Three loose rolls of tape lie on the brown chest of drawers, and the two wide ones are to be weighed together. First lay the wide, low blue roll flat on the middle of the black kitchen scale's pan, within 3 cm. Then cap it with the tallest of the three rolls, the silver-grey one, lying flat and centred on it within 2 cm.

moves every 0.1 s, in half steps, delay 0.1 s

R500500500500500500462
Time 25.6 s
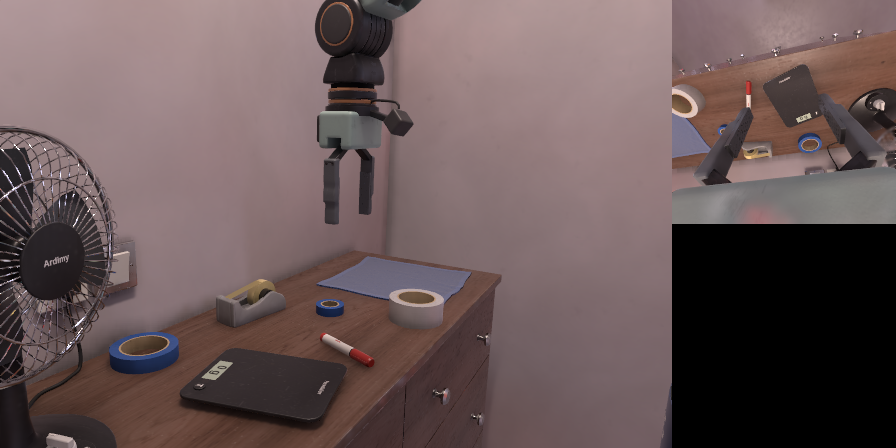C511 R505529419500600500448500414080e566412373

R488504506501500503500
R470512516503502504500
R443524530505504509500
R419536543507506512500
R401542552511508519500
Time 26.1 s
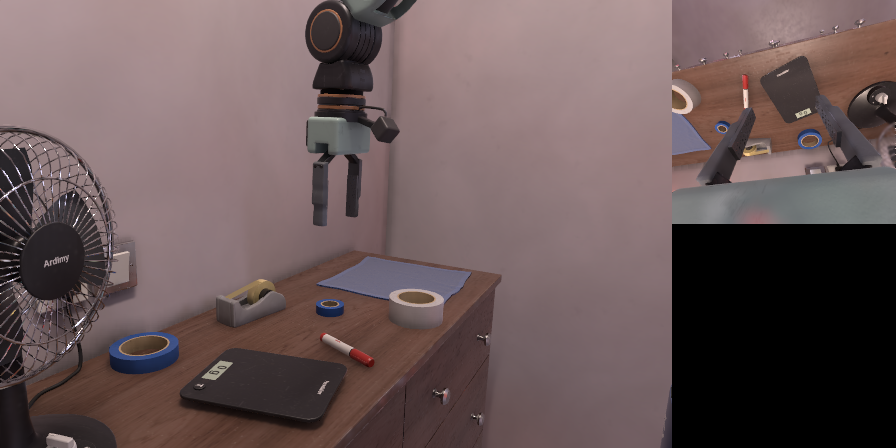C511 R501531421498600501447500415073e563414375

R394544558515510520500
R389546560517512524500
R388546561519514525500
R388546561520514527500
R388544561522514528500
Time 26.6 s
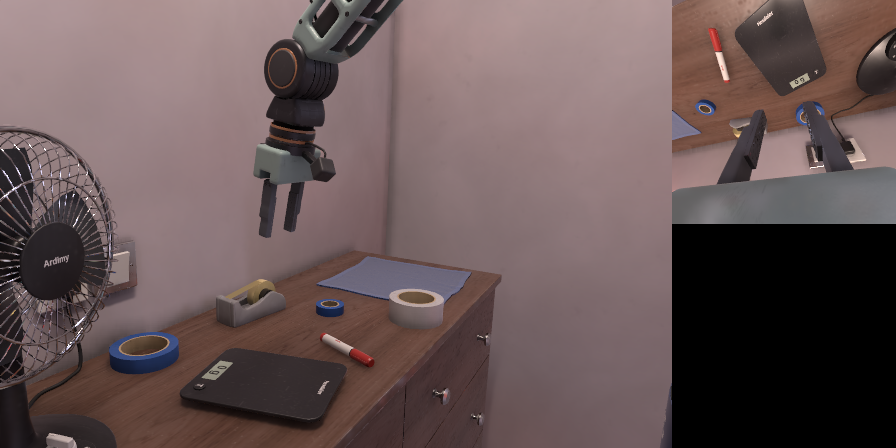C511 R477542434483598513440500420042e550426380

R387544563523514527500
R389542564523514527500
R389542564524514525500
R390542562522512524500
R392542559521512521500
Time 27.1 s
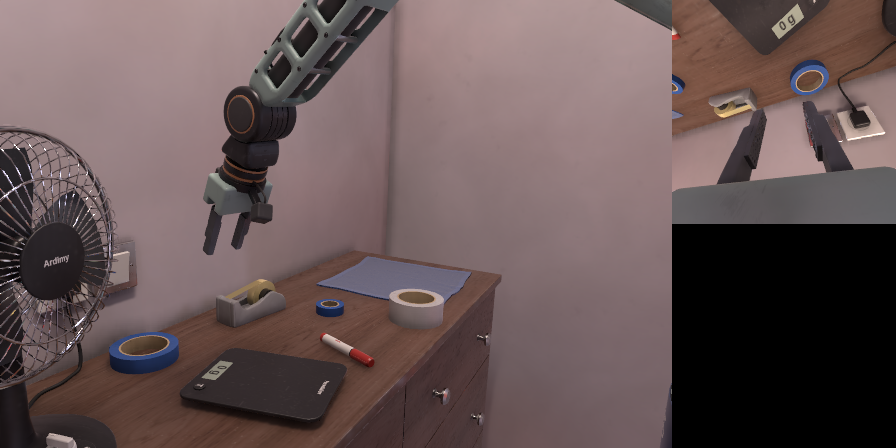C511 R453551447468590530432500426042e536442382

R397540557517510519500
R409536549515508516500
R425528539512506512500
R451518527
R471508515
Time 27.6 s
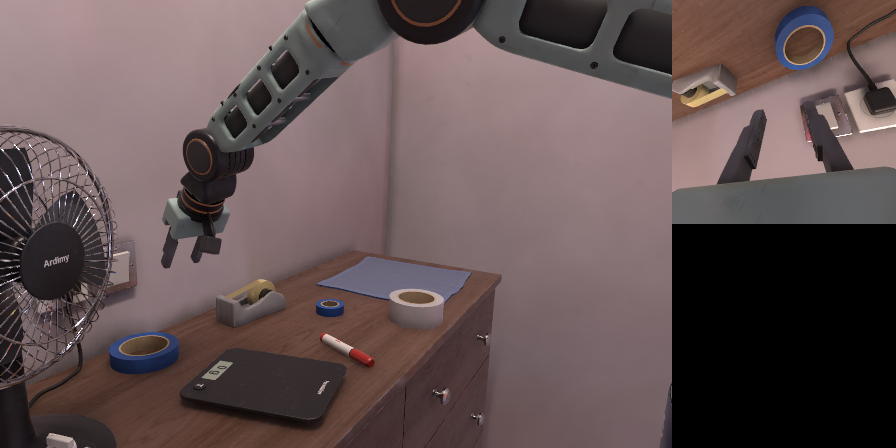C511 R435559457461583541428500431042e525463383

hold
R498498499502500501500
hold
R499498497
R500500500
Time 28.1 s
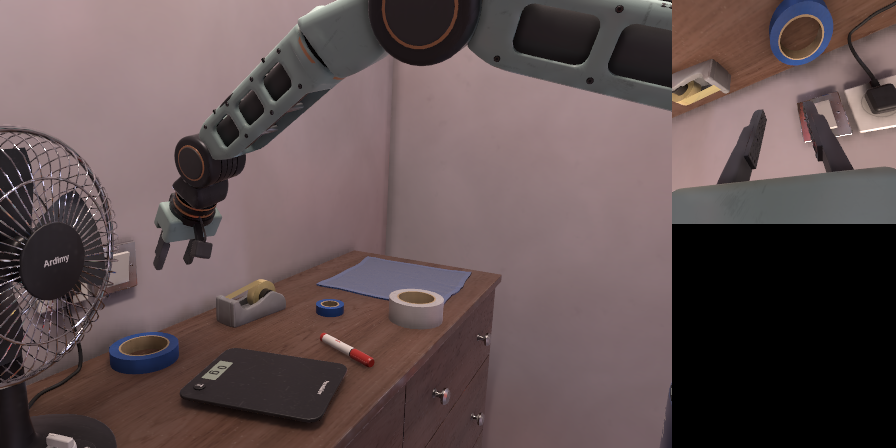C511 R431560458459581542428500431042e523468383

R501508503e500510500
R502522501e500524500
R502540501e500542500
R502556501e500556500
R500568500e497564501
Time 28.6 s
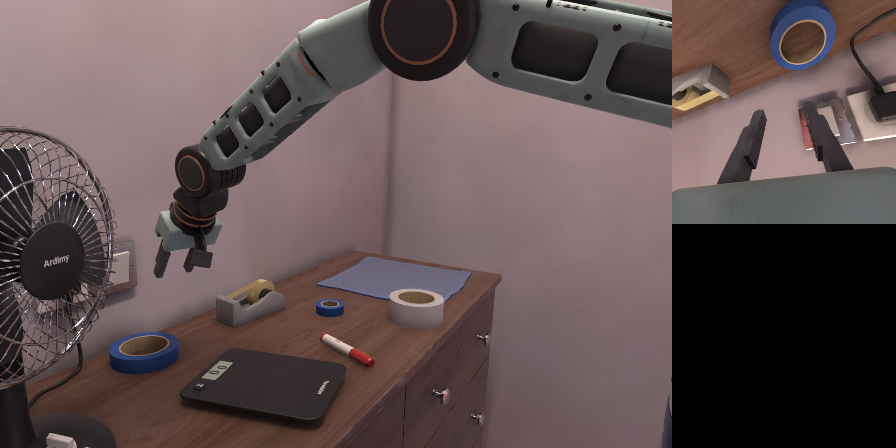C511 R431565458460581543428500431042e523472383

R500562500e497558501
R500550500e498550499
R500542500e500546500
R501546498e500548500
R500550500e500550500
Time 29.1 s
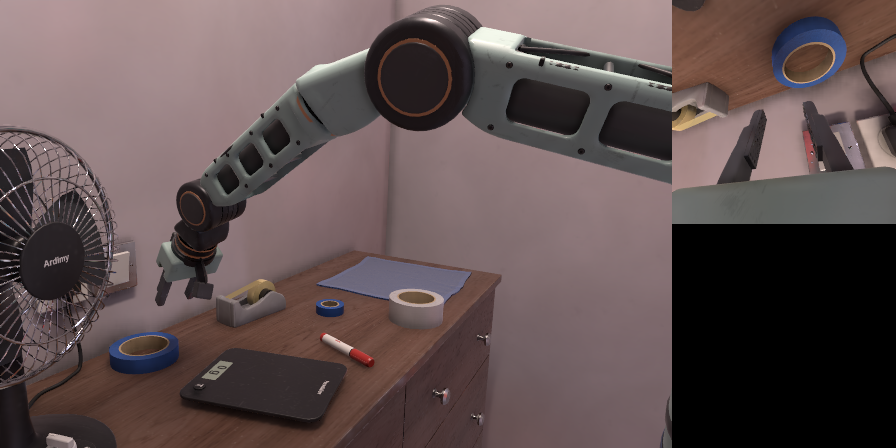C511 R431576458459581543428500431042e523483383

R502548501e500548500
R504542497e501544498
R501538498e503542499
R500528500e503534499
R499512502
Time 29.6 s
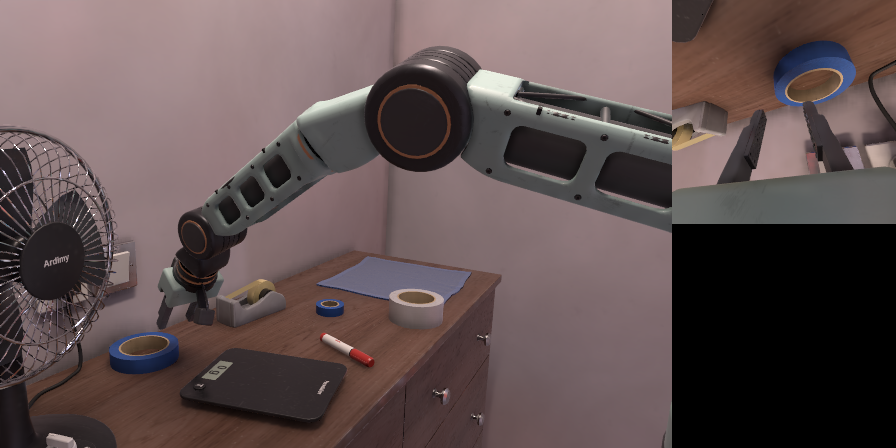C511 R431587458459581542428500431042e523493382

hold
R499498502
hold
R503502499
hold
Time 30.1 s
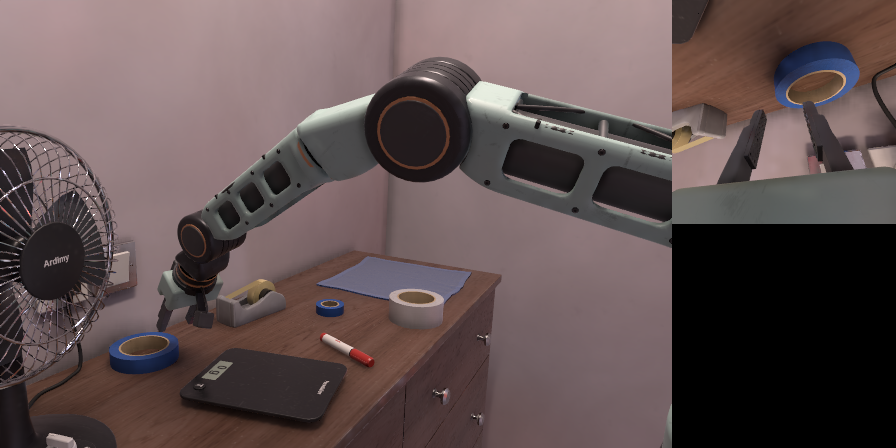C511 R431587458459581543427500431042e523496383

R500502500
R493516510
R485536522
R476552531
R473558533
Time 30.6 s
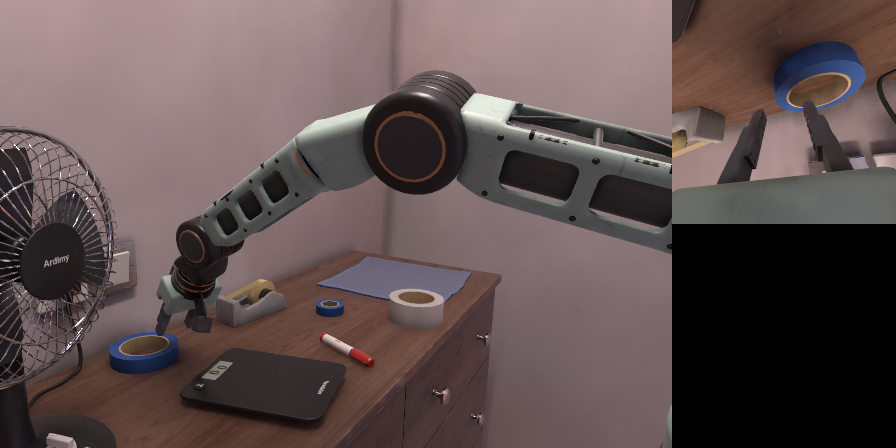C511 R430590460459581543428500431042e523499384

R475550528
R481538520
R489522513
hold
hold
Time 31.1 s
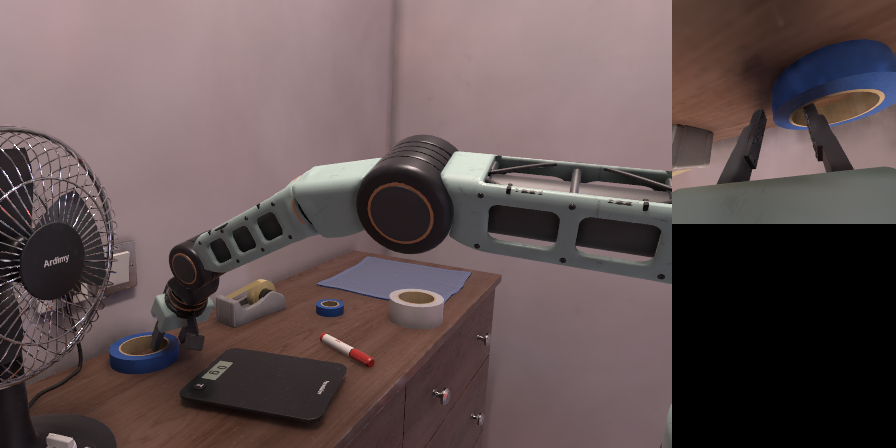C511 R425600465460581543427500431042e522516390

hold
hold
R501500498500500500460
R501500498500500500460
R500498500500500500460
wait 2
R503500499500500500472
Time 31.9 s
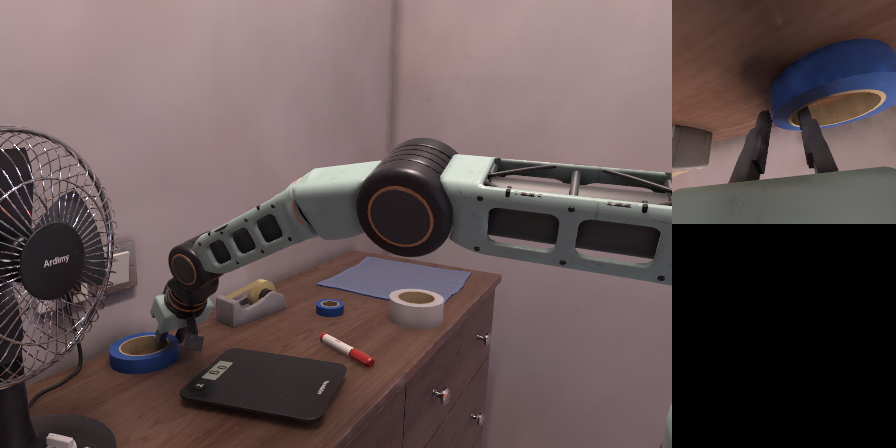C511 R425600465460581543428500431019e522517390

hold
hold
R500486500
R500464500
R513436495
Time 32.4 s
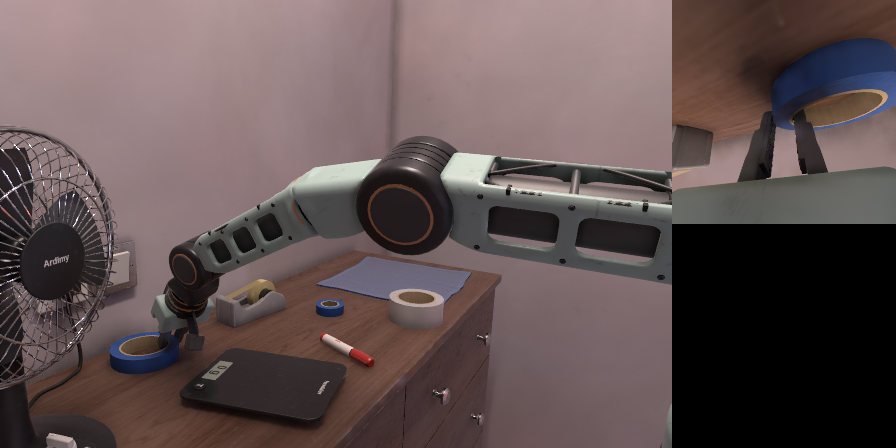C511 R425600465460581543427500431019e522517390

R537418483
R568422469
R594438457
R613462450
R623480448
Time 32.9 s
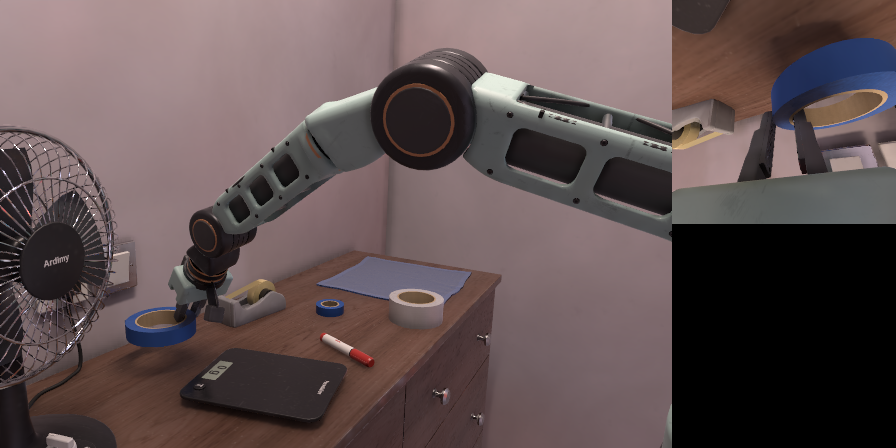C511 R436585461459581543428500431018e525493385

R624492447
R624498447
R625502447
R625504447
R622508450
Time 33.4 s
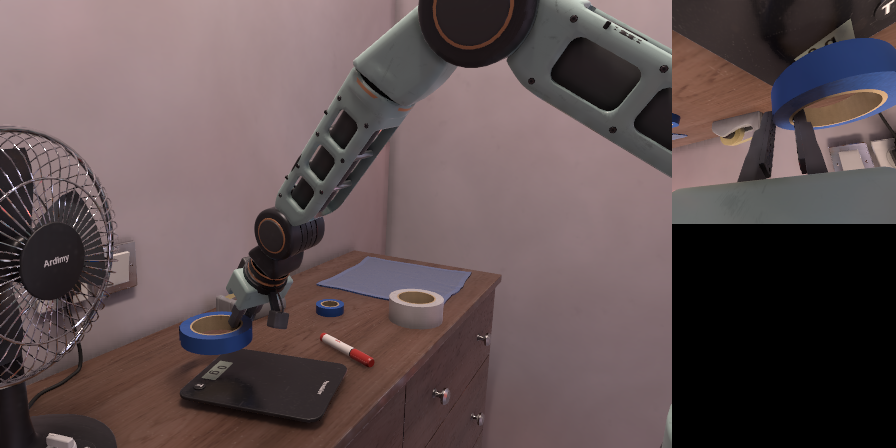C511 R460584451459581543428500431018e535470379

R615512451
R600520459
R576528468
R550526480
R525518490
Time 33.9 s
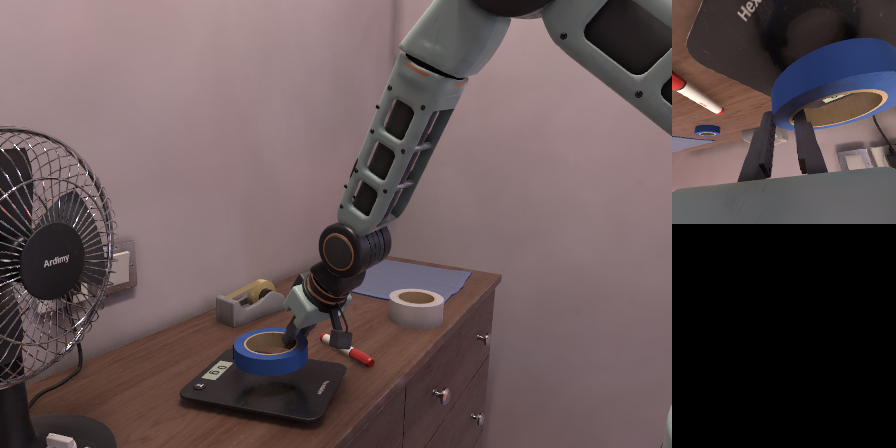C511 R483587442459581543428500431018e544459379

hold
hold
hold
hold
R500516500
R499532502
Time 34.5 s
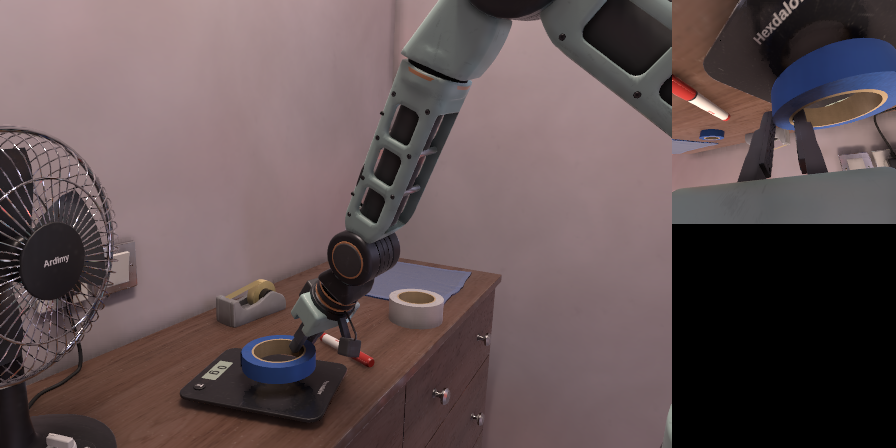C511 R486589441460581542428500431018e544459380

R499538502
R499530502
hold
R501508498
hold
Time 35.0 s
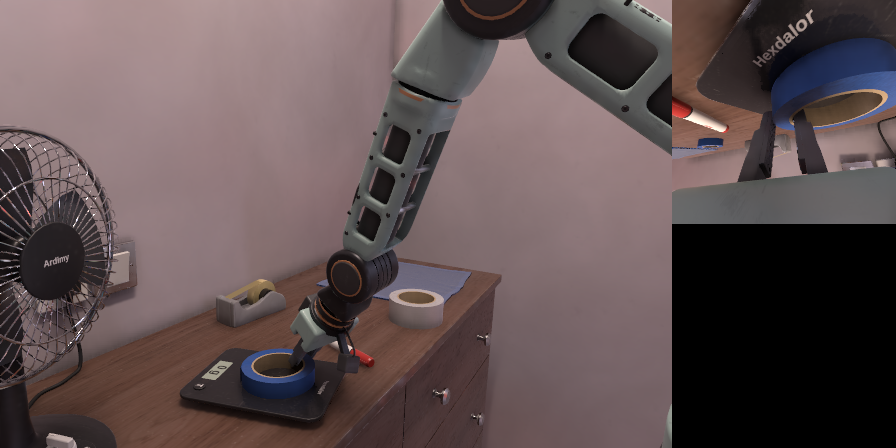C511 R485595441459581542428500431018e541463382

hold
R500502500500500500523
hold
hold
hold
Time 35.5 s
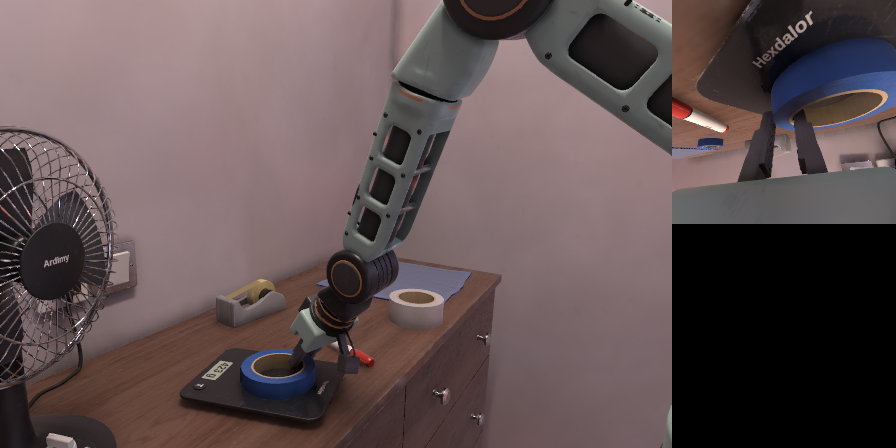C511 R486595441459581542428500431018e541464382

hold
hold
R504494497
R511480490
R523458480
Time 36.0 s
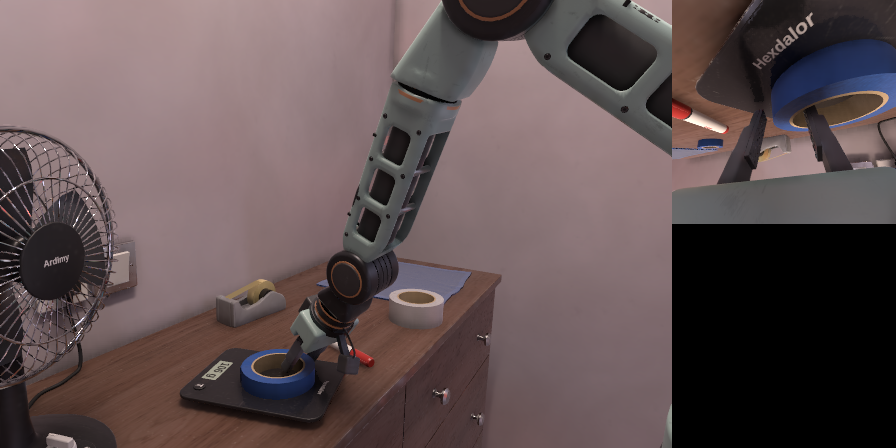C511 R486595441459581542428500431042e541464382

R540432477498500499500
R555418482495500496500
R569428518491500491500
R577448557486500487500
R577472588482500482500
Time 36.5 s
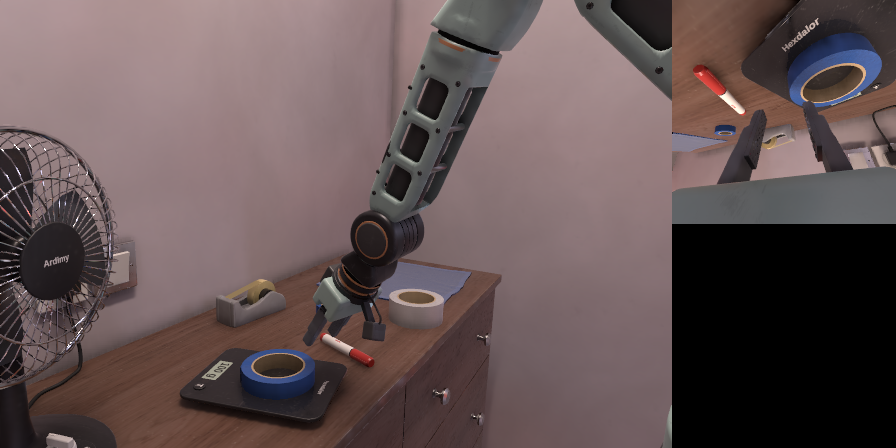C511 R496582439462583540427500431042e551452379

R575484603478500481500
R575490603476498480500
R574490605475500479500
R575492607476500477500
R576490605474500476500
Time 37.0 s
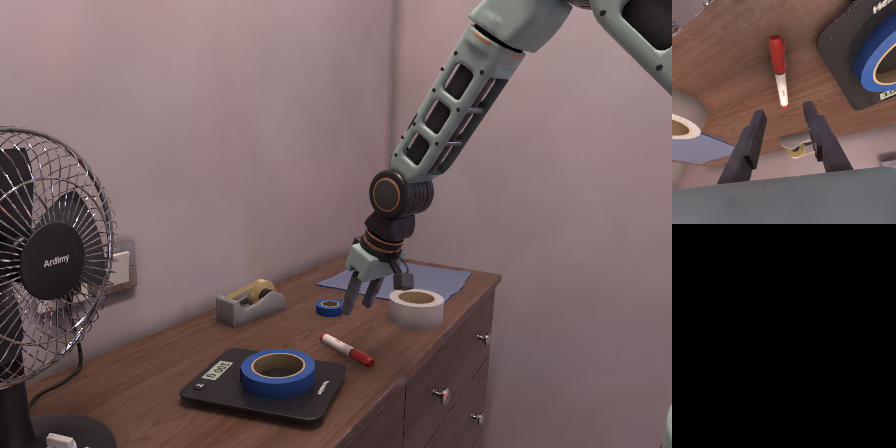C511 R511579461475593526428500431042e568451399

R577490606476500477500
R577490606475500479500
R576494605476500480500
R574498605478500481500
R567506597482500482500
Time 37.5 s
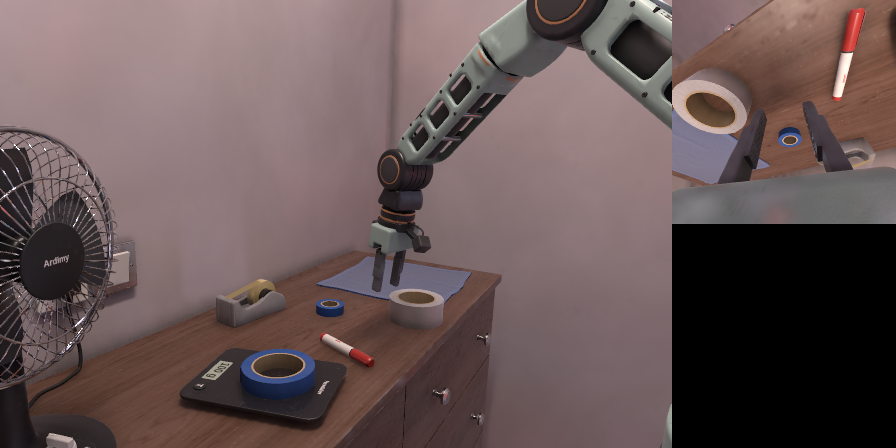C511 R527577484491599509428500431042e575460415

R557512583486500487500
R543520558491500491500
R526524537494500495500
R514520518
hold
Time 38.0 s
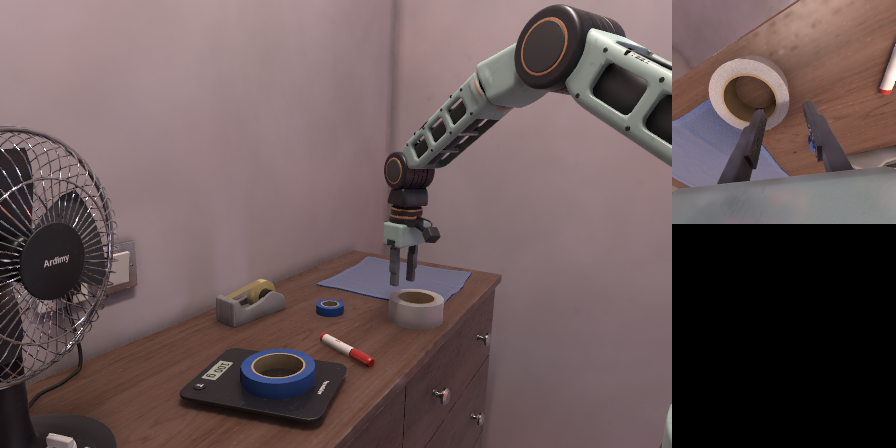C511 R536581498499600500428499431042e577473427

hold
hold
R501498498
hold
hold
